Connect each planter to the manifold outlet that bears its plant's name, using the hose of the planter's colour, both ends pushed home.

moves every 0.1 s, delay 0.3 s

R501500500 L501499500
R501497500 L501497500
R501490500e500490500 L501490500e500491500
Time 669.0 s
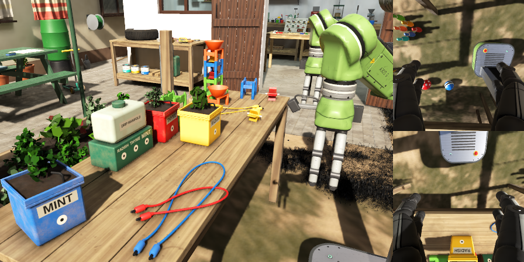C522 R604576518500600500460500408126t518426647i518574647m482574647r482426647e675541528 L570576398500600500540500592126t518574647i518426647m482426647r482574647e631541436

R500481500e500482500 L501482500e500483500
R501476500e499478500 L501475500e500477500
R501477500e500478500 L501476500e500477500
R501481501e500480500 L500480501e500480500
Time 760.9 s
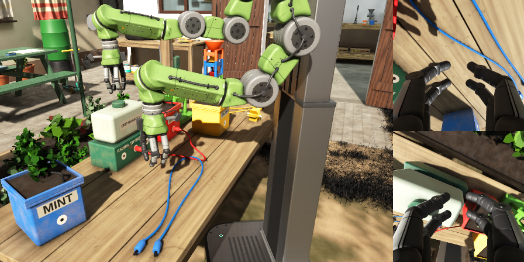C522 R425571541506600500501500600026t518479647i518521646m482522646r482478646e497515559 L469606463498600499549500413027t518522646i518478647m482478647r482522646e547553471

L500490495500498500500
L500488487500495500500
L501489478500490500500
L503492463500483500500
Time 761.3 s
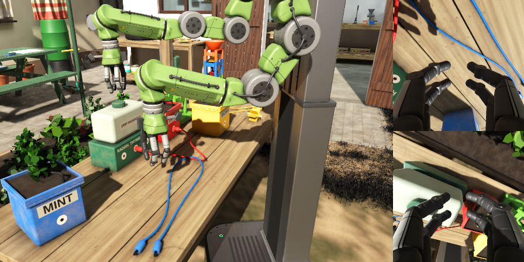C522 R425571542505600500501500600026t518479647i518521646m482522646r482478646e497515559 L470605464498600499549500413027t518522646i518478647m482478647r482522646e547553471

L505497451500477499500
L507502442500474499500
L510506438500472499500
L511510438500471500500
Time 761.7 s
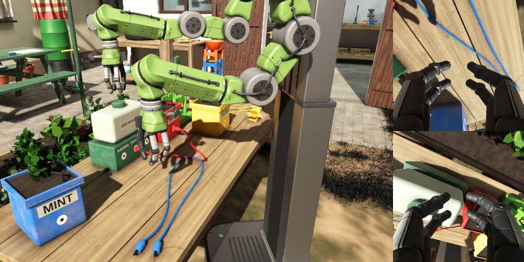C522 R425571542505600500501500600026t518479647i518521646m482522646r482478646e497515559 L470601454498600499561500421027t518522646i518478647m482478647r482522646e546552470

L511513439500471500500
L511516440500473500500
L511518444500474499500
L509519455499479499500
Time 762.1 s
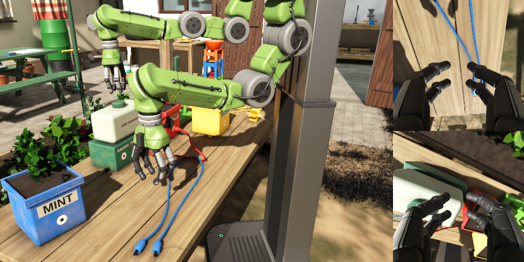C522 R425571542505600500501500600026t518479647i518521646m482522646r482478646e497515559 L474603430500600500587501450027t518522646i518478647m482478647r482522646e541552465

L506519467499485500500
L504517481499491501500
L503514492
L501508499499499500500
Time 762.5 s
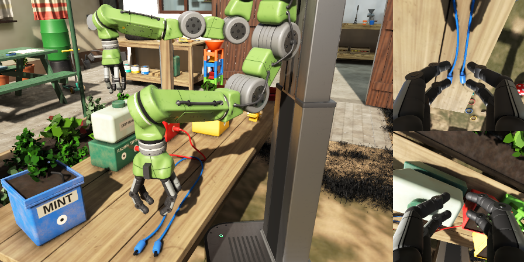C522 R425571541505600500501500600026t518479647i518521646m482522646r482478646e497515559 L478611407500600501599500484027t518522646i518478647m482478647r482522646e536553457

hold
hold
hold
hold
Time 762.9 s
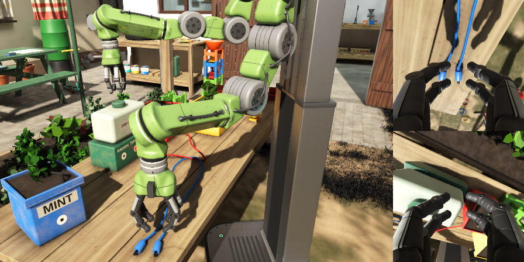C522 R425571541505600500501500600026t518479647i518521646m482522646r482478646e497515559 L479617402500600501600500492027t518522646i518478647m482478647r482522646e535554454

L501505500
L501512500
L501519500
L500521500t500498500i500503500m500503500r500498500
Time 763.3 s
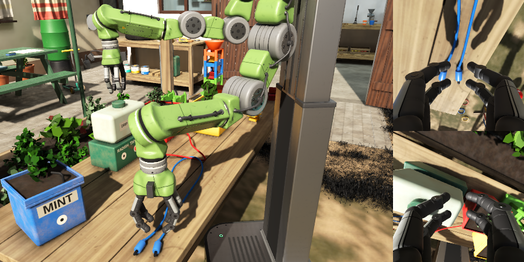C522 R425571541505600500501500600026t518479647i518521646m482522646r482478646e497515559 L479617402500600501600500492027t518522646i518478647m482478647r482522646e535554454

L501520500t500496500i500505500m500505500r500495500
L501515501t500496500i500505500m500505500
L501507501t500496500i500505500m500505500r500495500
Lt500496500i500505500m500504500r500495500
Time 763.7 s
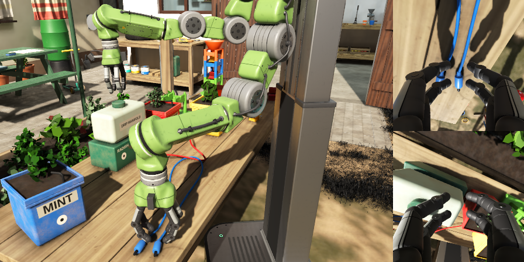C522 R425571541505600500501500600026t518479647i518521646m482522646r482478646e497515559 L479625402500600501600500492025t518521646i518480647m482480647r482521646e534555454

Lt500496500m500504500r500495500
Lt500496500i500501500m500505500r500498500
Lt500495500i500499500m500499500r500501500
Lt500495500m500499500
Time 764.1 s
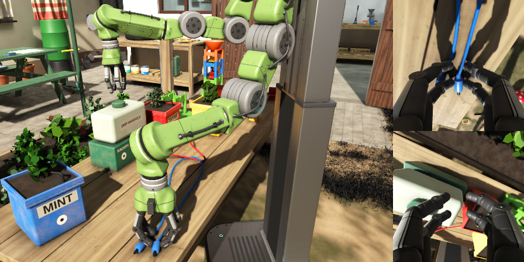C522 R425571542505600500501500600026t518479647i518521646m482522646r482478646e497515559 L478627401499600501600501492016t518516646i518484647m482485647r482516647e534555454

Lt500495500
Lt500495500r500499500
Lt500495500
Lt500494500
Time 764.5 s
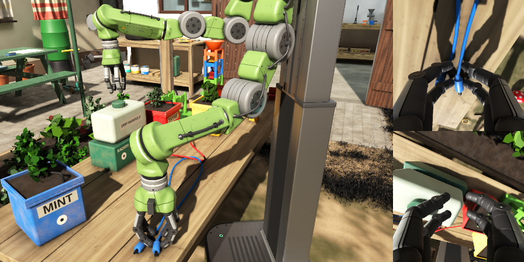C522 R425571542505600500501500600026t518479647i518521646m482522646r482478646e497515559 L478627401499600501600501492012t518511647i518483646m482485647r482517647e534555454

Lt500494500
Lt500494499
Lt500490494i500514495m500516494r500484494
Lt500481488i500528487m500530485r500470485
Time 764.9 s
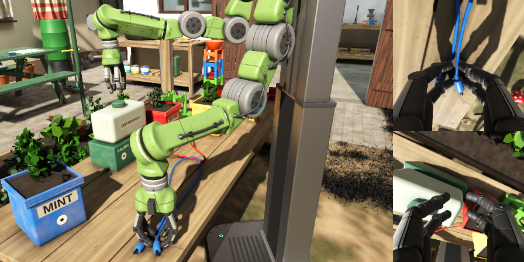C522 R425571542505600500501500600026t518479647i518521646m482522646r482478646e497515559 L478627401499600501600501492007t518506647i518483646m482485647r482517647e534555454

Lt500475483i500537479m500540476r500461476
Lt500476484m500539476r500462477
hold
hold
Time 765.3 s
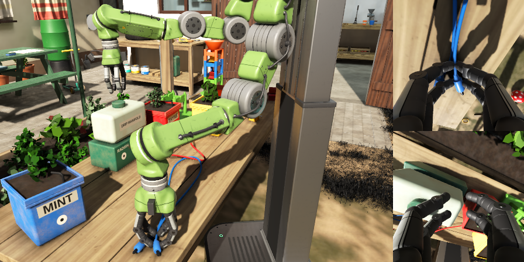C522 R425571542505600500501500600026t518479647i518521646m482522646r482478646e497515559 L478628401499600501600501492000t518501646i518485646m482486647r482514646e534556454

hold
hold
L502495502
L501487503
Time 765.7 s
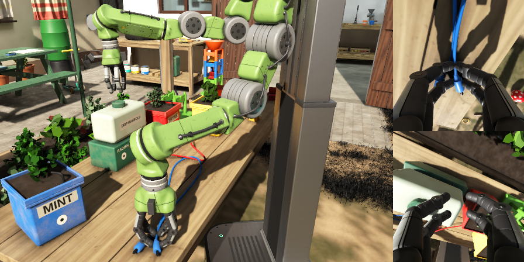C522 R425571542505600500501500600026t518479647i518521646m482522646r482478646e497515559 L478628401500600500600500492000t518501645i518486646m482486646r482513646e534556454

L497476508500504500500
L494469515500509500500
L490470526500515500500
L488475536500520500500
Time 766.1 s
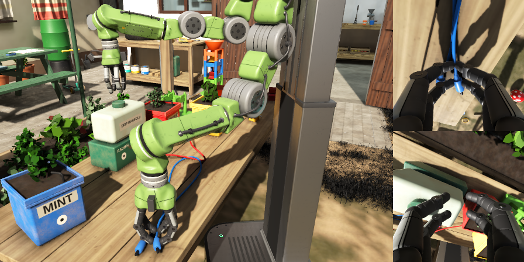C522 R425571541505600500501500600026t518479647i518521646m482522646r482478646e497515559 L478625402500600501600500492000t518501645i518486646m482486646r482513646e535555454

L486482547500526499500
L486489554501531499500
L488495557501533500500
R501498501 L490498557501534500500
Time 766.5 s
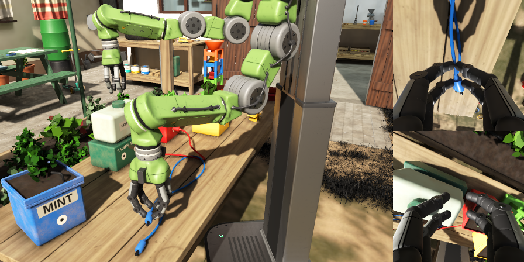C522 R425571541505600500501500600026t518479647i518521646m482522646r482478646e497515559 L474613414500600500595500468000t518501645i518486646m482486646r482513646e536554458

R500494501500501500500 L492500555501534500500
R499491502500502500500 L494501553501534500500
R494495503500505500500 L496501552501534500500
R490503505500509500500 L496500552501534500500
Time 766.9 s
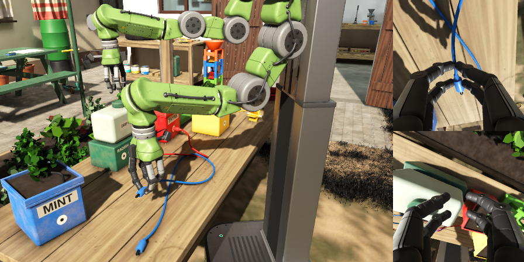C522 R425571542505600500501500600026t518479647i518521646m482522646r482478646e497515559 L468611437501600500570499428000t518501645i518485646m482486646r482513646e539554465

R486518507500514500500 L497500553501534500500e503496507
R485531507500516501500 L498499553501534500500e501496507
R488538506500516501500 L500498555501534500500e500497507
R493541504500514501500 L501497557501534500500e498499507
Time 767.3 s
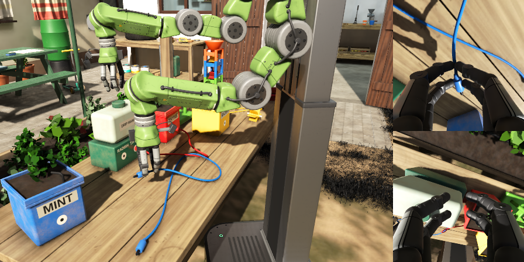C522 R422571543506600500511500599026t518479647i518521646m482522646r482478646e494513559 L466612458501600500528499404000t519501645i518485646m482486646r482513646e541554469

R498541502500513501500 L502495559501533500500e495497508
R501543500500512501500 L502495560501530500500e491496510
R503544499500509501500 L501495561502527500500
R503544499500507501500 L500497560502524500500
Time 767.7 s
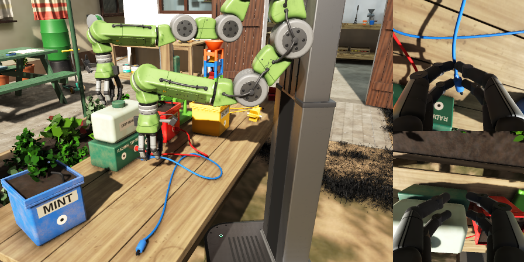C522 R417587545506600498532500595026t518479647i518521646m482522646r482478646e490517560 L465611481501600499479499402000t519500645i518485646m482486646r482513646e541553472

R503540499 L499502556501520500500
R502535500500502501500 L498507549501516500500
R502532500 L499514536501511500500
R502530500 L499519524501507500500
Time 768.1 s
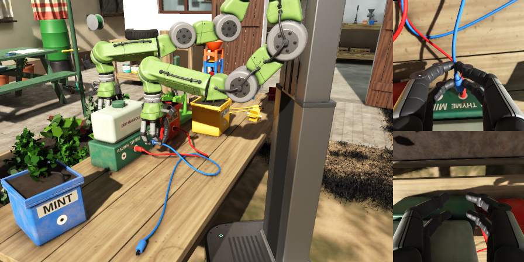C522 R418605545506600498544499590026t518479647i518521646m482522646r482478646e488524560 L465610506501600499444500417000t519500645i518485646m482486646r482513646e537552477

R502524499 L500520513501503500500
R502517499 L500517505
R502510499 L501510501i500536478
hold
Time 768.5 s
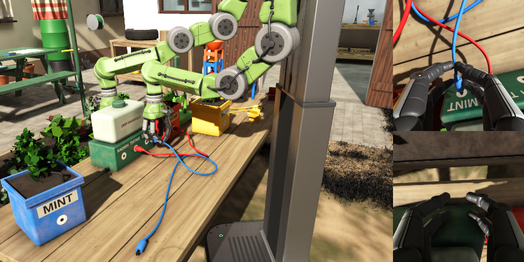C522 R418618545506600498545499590026t518479647i518521646m482522646r482478646e486528559 L464616520502600499432500427000t519500645i518485646m482486646r482513646e532552483

hold
R501498500
hold
hold
